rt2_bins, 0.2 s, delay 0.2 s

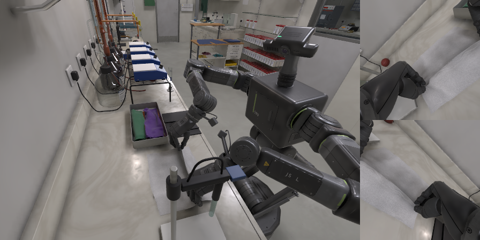R 527 52 35, 2 0 -100, 99 12 2, 0, tips 16 36 125, 21 49 125, 4 47 125, -13 47 122, -28 49 109. L 525 271 34, 2 -1 -100, -100 9 -2, 0, tips 14 -35 125, 22 -48 125, 4 -48 126, -12 -47 121, -27 -49 109. Base. Camera 675 561 547, -23 -79 -57, -96 26 2

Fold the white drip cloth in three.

0 130 129 139 128 128 128 255 128 128 128 128 128 128 128 128 128 128 128 128 128 128 128 130 127 139 128 128 127 255 128 128 128 128 128 128 128 128 128 128 128 128 128 128 128 128 128 128
